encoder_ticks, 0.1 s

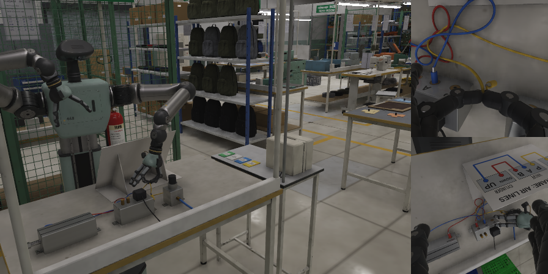R joints 138 47 -83 140 -60 47 118, 288 -62 420, 0 35 -94, 0 94 35, 126, tips 0 -75 145, 23 74 147, 0 74 147, -23 74 147. L joints 99 57 -114 117 -56 3 68, 471 204 92, 5 -30 -95, -15 94 -31, 0, tips 0 12 129, 23 -78 145, 0 -3 131, -23 -89 140. Torso joints 738. Base. Camera 1862 -260 754, -84 47 -29, 49 87 -2
3622,2581,1100,3636,1361,2588,3392,126,0,-75,145,23,74,147,0,74,147,-23,74,147,3171,2695,752,3376,1409,2087,2817,0,0,12,129,23,-78,145,0,-3,131,-23,-89,140,738,0,0,2048

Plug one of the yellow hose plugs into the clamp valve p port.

3622,2581,1100,3636,1361,2588,3392,126,0,-75,145,23,74,147,0,74,147,-23,74,147,3166,2690,749,3374,1409,2079,2816,0,0,3,123,23,-78,145,0,11,121,-23,-89,140,738,0,0,2048
